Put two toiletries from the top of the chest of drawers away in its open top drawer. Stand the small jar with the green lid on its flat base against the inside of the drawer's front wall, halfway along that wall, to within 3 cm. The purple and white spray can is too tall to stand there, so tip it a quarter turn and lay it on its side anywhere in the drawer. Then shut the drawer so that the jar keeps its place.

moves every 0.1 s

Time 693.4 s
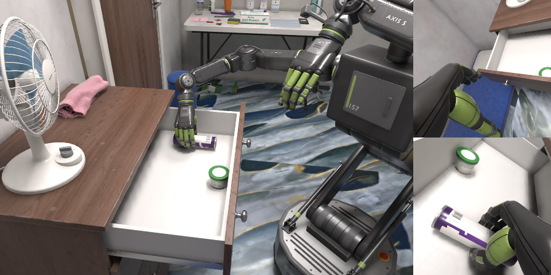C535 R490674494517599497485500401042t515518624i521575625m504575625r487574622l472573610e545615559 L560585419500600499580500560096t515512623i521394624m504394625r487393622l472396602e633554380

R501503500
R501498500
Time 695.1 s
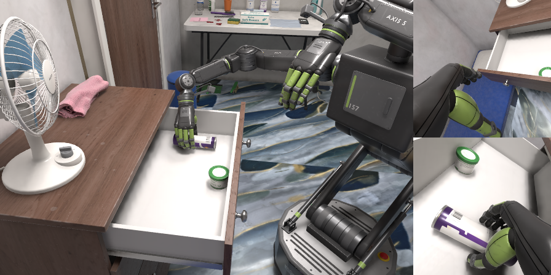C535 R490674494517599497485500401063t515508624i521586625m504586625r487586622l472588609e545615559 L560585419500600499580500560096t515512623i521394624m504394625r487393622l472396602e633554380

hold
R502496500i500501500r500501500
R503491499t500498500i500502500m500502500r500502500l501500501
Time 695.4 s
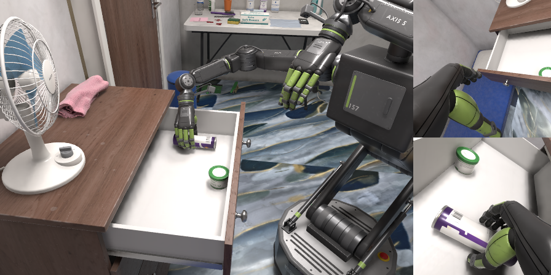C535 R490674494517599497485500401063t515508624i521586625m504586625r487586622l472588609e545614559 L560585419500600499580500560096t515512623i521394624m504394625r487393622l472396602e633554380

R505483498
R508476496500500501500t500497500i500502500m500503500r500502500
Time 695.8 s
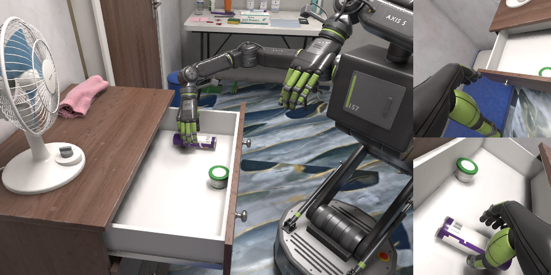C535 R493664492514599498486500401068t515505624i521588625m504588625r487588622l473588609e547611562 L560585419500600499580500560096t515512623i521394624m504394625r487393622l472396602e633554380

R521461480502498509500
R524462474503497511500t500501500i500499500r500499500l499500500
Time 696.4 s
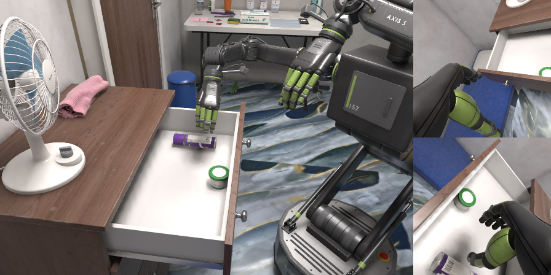C535 R508641474487599505492504400061t515510624i521585625m504586625r487586622l472589609e547607562 L560585419500600499580500560096t515512623i521394624m504394625r487393622l472396602e633554380

R535480466504496515500t500507500i500496500m500498500e488496485
R538487466504496514500t500501500m500496500r500496500l500497500e486496480
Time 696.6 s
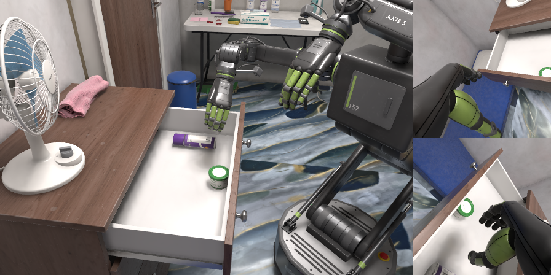C535 R515636467475597507495506400056t515512625i521583625m504584625r487585622l472586609e544606558 L560585419500600499580500560096t515512623i521394624m504394625r487393622l472396602e633554380

R541493465503496514500t500507500i500496500m500498500l500498500e483500471
R542498465503497515500t500501500m500495500r500496500l500496500e481500466
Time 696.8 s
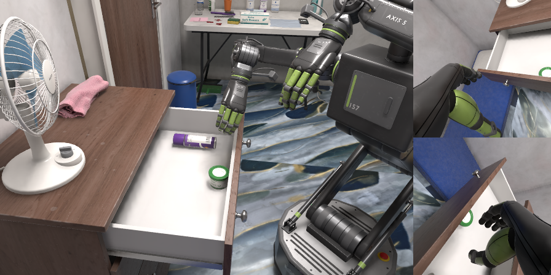C535 R524634460465593508497508400052t515515625i521581625m504583625r487583622l472585609e540606552 L560585419500600499580500560096t515512623i521394624m504394625r487393622l472396602e633554380

R541503467504497515500t500506499i500496500m500498500r500497500
R536507471504496515500t500499500i500498500m500496500r500497500l500497500
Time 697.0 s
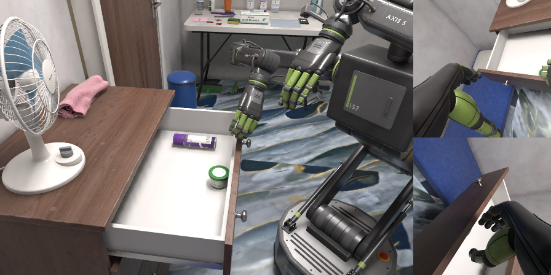C535 R532635452454588510499510401048t515517624i521579625m504580625r487581622l472582609e536606543 L560585419500600499580500560096t515512623i521394624m504394625r487393622l472396602e633553380

R529518476504496514500t500506499i500496499m500498499
R522527482504497514500t500497500i500501500m500498500
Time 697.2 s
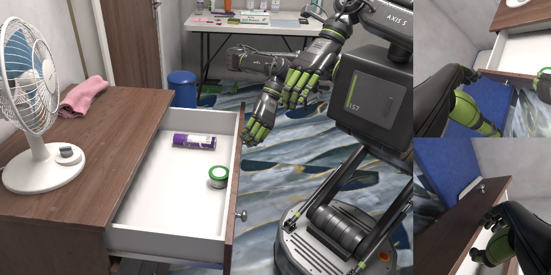C535 R539638447444582511501513401045t515518624i521577625m504579625r487579622l472581609e533607533 L560585419500600499580500560096t515512623i521394624m504394625r487393622l472396602e633553380

R513537490503497514500i500501500r500499500
R506542496503496513500
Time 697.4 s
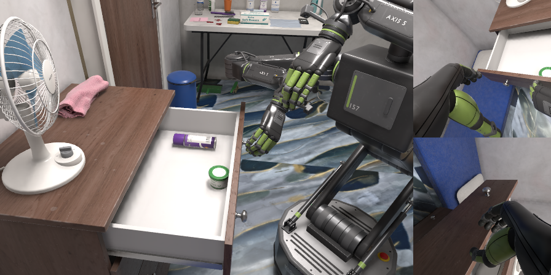C535 R541646444436576511501516401046t515517624i521578625m504578625r487579622l472580609e532612527 L560585419500600499580500560096t515512623i521394624m504394625r487393622l472396602e633553380

R502540499503497511500
R501534499502497509500
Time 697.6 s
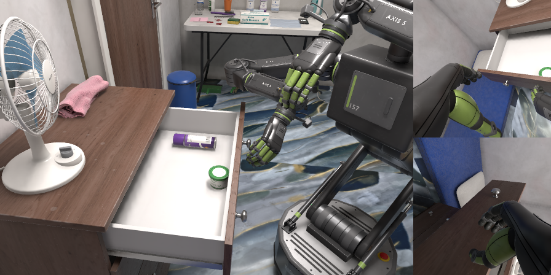C535 R542655444429570511502518402047t515516624i521578625m504578625r487579622l472580609e533618525 L560585419500600499580500560096t515512623i521394624m504394625r487393622l472396602e633553380

R500524500501498507500
R500514500501499504500e501506499
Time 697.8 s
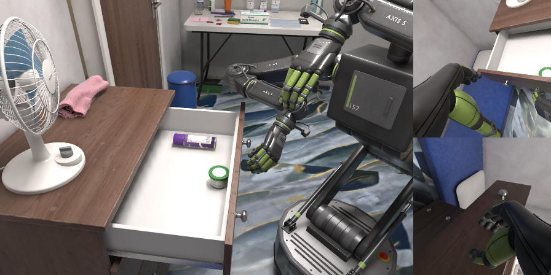C535 R541661444425566511503519402047t515516624i521578625m504578625r487579622l472580609e533621525 L560585419500600499580500560096t515512623i521394624m504394625r487393622l472396602e633553380

R501506500
R501500499500500501500
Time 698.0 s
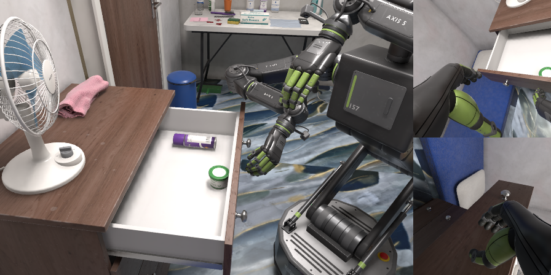C535 R541663444425565511503520402047t515516624i521578625m504578625r487579622l472580609e533622525 L560585419500600499580500560096t515512623i521394624m504394625r487393622l472396602e633554380

hold
hold
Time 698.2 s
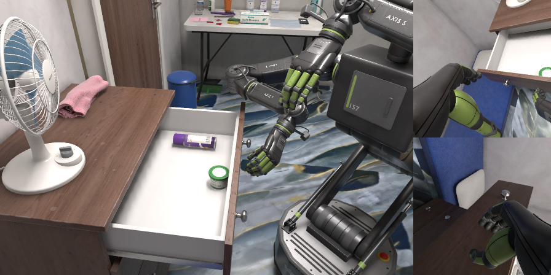C535 R541663444424564511503519402047t515516624i521578625m504578625r487579622l472580609e533622524 L560585419500600499580500560096t515512623i521394624m504394625r487393622l472396602e633554380

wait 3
R500499500
hold
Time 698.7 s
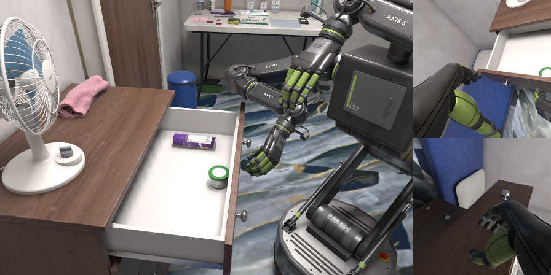C535 R541663444424564511502519402047t515516624i521578625m504578625r487579622l472580609e533622524 L560585419500600499580500560096t515512623i521394624m504394625r487393622l472396602e633554380

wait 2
R500499500
R497499500
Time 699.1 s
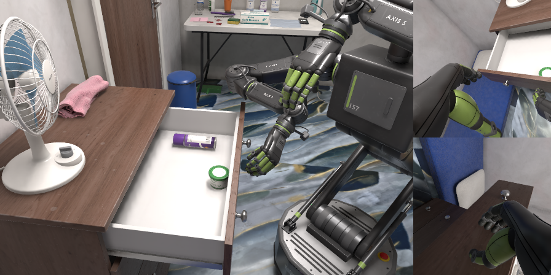C535 R541663444424564511503519402047t515516624i521578625m504578625r487579622l472580609e533622525 L560585419500600499580500560096t515512623i521394624m504394625r487393622l472396602e633554380

R492499501
R486499502
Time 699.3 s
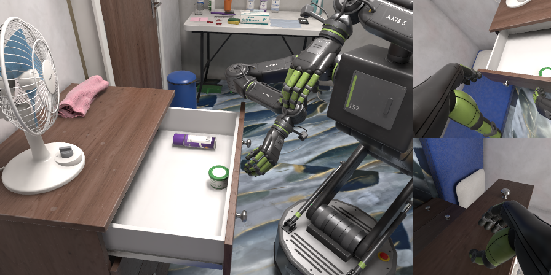C535 R539663444424564511502520402047t515516624i521578625m504578625r487579622l472580609e533621526 L560585419500600499580500560096t515512623i521394624m504394625r487393622l472396602e633554380

R478500504500500502500
R471500505501500503500
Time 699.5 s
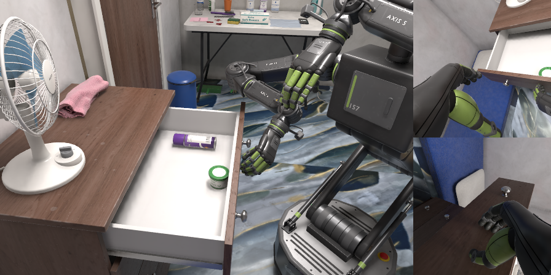C535 R536663444424564509504519402047t515516624i521578625m504578625r489578621l472580609e534620529 L560585419500600499580500560096t515512623i521394624m504394625r487393622l472396602e633554380

R458500508501502504500
R451500508501502504500
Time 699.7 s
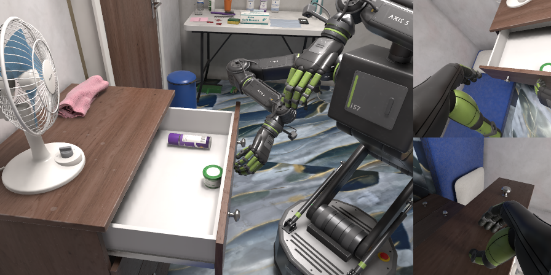C535 R529663445422562510504520402047t515516624i521578625m504578625r490578621l472580609e534619533 L561585419500600499580501560096t515512623i521394624m504394625r487393622l472396602e633554380

R449500509501502504500 L498500500
R450500509500502504500r498501502
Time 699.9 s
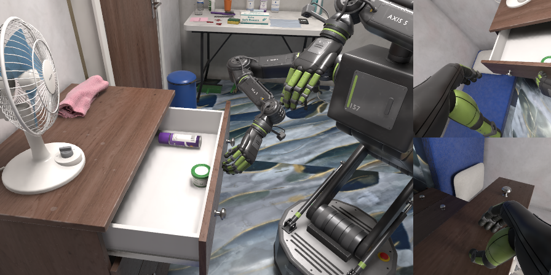C535 R519663447420559510504521402047t516516624i521578625m504578625r489578621l472580609e535617537 L560585419500600499580500560096t515512623i521394624m504394625r487393622l472396602e633554380

R451500509500503505500r497501502
R451500509501503505500t499500501e502494509
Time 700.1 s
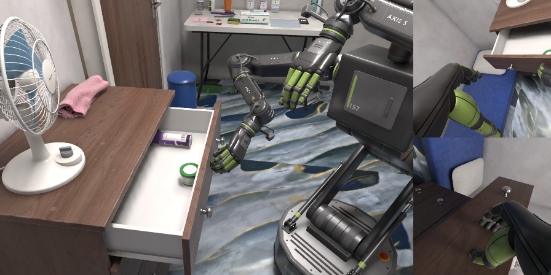C535 R512663448419558510503521402047t515516624i521578625m504578625r489578621l472580609e536617540 L560585419500600499580500560096t515512623i521394624m504394625r487393622l472396602e633554380

R451500509501502504500e501493506
R451499508500502504500r496501501e501496505 L499500500
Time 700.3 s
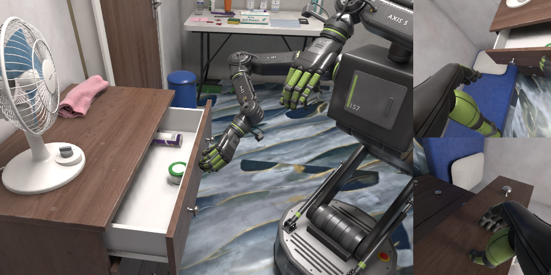C535 R501664450417554511502522403048t515515625i521578625m504578625r489578622l472580609e536615542 L561585419500600499580500560096t515512623i521394624m504394625r487393622l472396602e633554380

R451499509500502505500e500497501
R451498509500502505500t500500499
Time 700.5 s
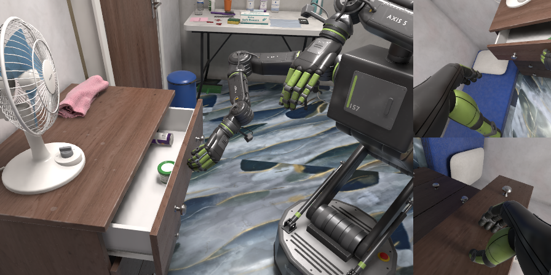C535 R491664451415552511501522403047t515516625i521578625m504578625r488578622l472580609e537614542 L560585419500600499580500560096t515512623i521394624m504394625r487393622l472396602e633554380

R452497508500502505500r496501501
R454497508500502505500
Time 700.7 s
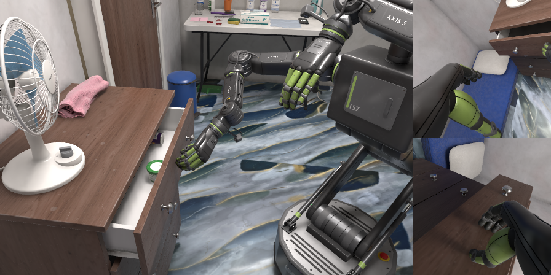C535 R482664452413549511501523403047t515516624i521578625m504578625r488579622l472580609e536614542 L560585419500600499580500560096t515512623i521394624m504394625r487393622l472396602e633554380

R459498508501502504500
R464498507501502503500
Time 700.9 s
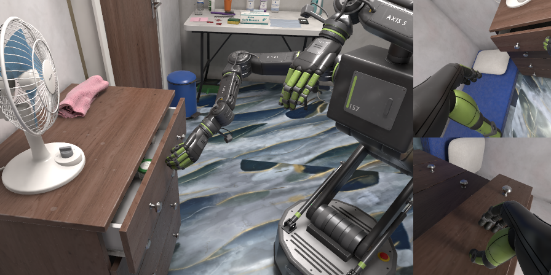C535 R474664453412546511500523403047t515516624i521578625m504578625r487579622l472580609e536614541 L560585419500600499580500560096t515512623i521394624m504394625r487393622l472396602e633554380

R472498506500502503500
R479497505
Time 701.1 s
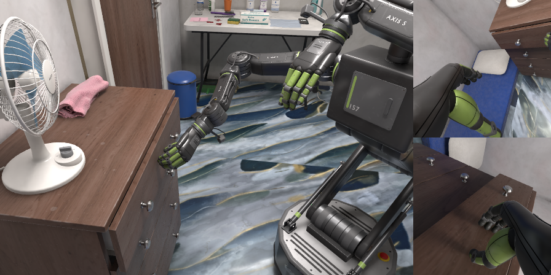C535 R468664454411545511500524403048t515516624i521578625m504578625r486580622l472580609e536614540 L560585419500600499580500560096t515512623i521394624m504394625r487393622l472396602e633554380

R485497504r498499500
R489497503500502501500r499499500
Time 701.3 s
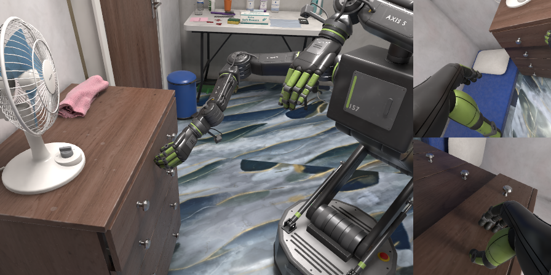C535 R466664455411544511500524403048t515516624i521578625m504578625r486580622l472580609e535614540 L560585419500600499580500560096t515512623i521394624m504394625r487393622l472396602e633554380

hold
hold
